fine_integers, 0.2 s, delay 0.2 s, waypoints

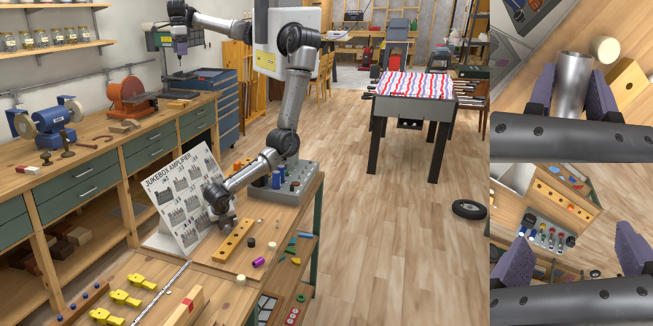R 415 -170 627, 0 0 -100, 0 -100 0, 94. L 401 327 39, -26 -33 -91, -96 18 21, 37. Base. Camera 735 1448 808, -32 -86 -41, -93 36 -2
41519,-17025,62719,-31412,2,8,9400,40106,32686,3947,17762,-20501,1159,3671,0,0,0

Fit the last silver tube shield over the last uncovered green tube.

41528,-17036,62672,-31411,2,11,9400,40106,32686,4947,17774,-20489,1156,129,63,-25,4
